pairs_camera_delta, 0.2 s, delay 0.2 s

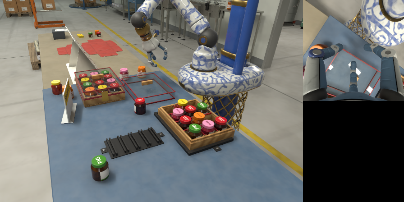R 36 -225 1236, 39 64 67, 51 45 -73, 58, tips 0 -38 146, 32 19 146, -31 18 146. Base. Camera 545, 2 -87 -49

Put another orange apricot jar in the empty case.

position x=-22 y=-8 z=+13 rotation rx=-2.4 ry=+26.7 rz=+23.3 grip=-4 thumb thumb_x=+0 thumb_y=+1 thumb_z=+1 index index_x=+0 index_y=-1 index_z=+1 middle middle_x=-1 middle_y=+0 middle_z=+1 | base forward=+0 left=+0 turn_left=+0.0
